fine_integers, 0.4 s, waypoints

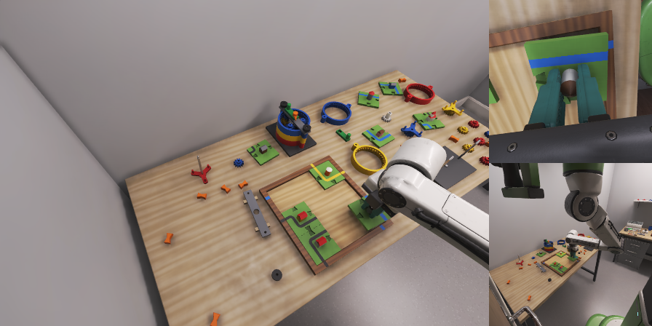R 488 -289 66, -1 -7 -100, -98 20 -1, 18. Base. Head -41 54. Camera 498 147 658, 44 -38 -81, -65 -76 0
48803,-28924,6563,19512,-23940,792,1832,0,0,0,-7088,9454

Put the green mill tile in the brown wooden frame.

48838,-28776,5962,20252,-24245,-101,1405,4,7,2,-7088,9454
